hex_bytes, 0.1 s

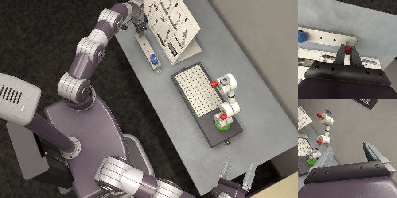R 274 1171 174, 41 -8 91, 57 -76 -32, 94. L -124 1523 955, 1 100 0, -44 0 90, 20. Base. Camera 1619, -5 94 34, 100 5 0

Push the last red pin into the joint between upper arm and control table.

8008008008008008000007F780A6FE7B07A9800FFF800800800
